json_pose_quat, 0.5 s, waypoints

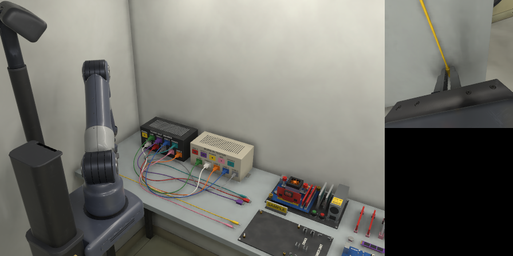R 351 313 814, 0 26 -97, -100 0 0, 9. Base. Camera -652 -841 1825, 74 47 -48, 54 -84 -1
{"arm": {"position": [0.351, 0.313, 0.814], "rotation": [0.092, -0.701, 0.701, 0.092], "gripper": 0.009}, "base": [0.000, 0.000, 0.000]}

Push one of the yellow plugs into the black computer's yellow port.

{"arm": {"position": [0.351, 0.313, 0.838], "rotation": [0.094, -0.676, 0.725, 0.088], "gripper": 0.000}}
